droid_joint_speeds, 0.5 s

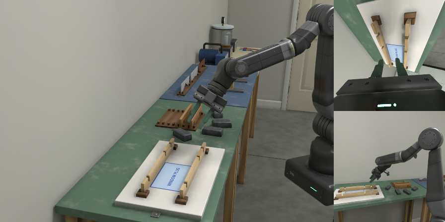R joints 3 22 84 16 36 -64, 638 -61 156, 63 12 -76, -63 66 -41, 34. Torso joints 375. Base. Camera 1218 1062 673, -36 -86 -35, -92 39 1

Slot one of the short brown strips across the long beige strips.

[0.02, -0.02, 0.25, -1.68, 0.09, 1.06, 0.69, 0.000, 0.000, 0.000, 0.000]
